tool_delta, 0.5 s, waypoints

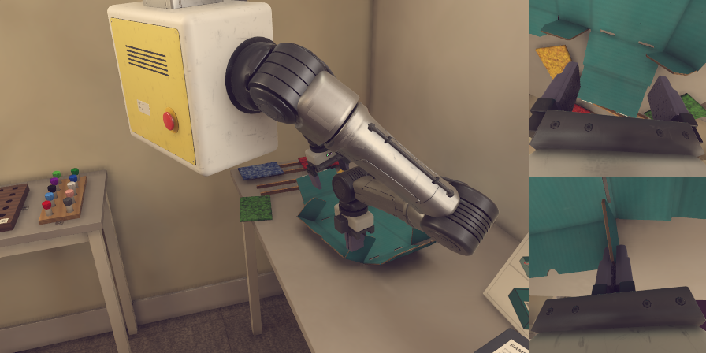R 188 692 1005, 6 100 3, 44 0 -90, 2. L 158 623 1261, 24 96 13, -86 27 -43, 90. Base. Camera 1565, -3 44 90, 100 6 0

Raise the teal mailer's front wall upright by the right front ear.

R519501504500469500498 L500499500500500498501 B500500500
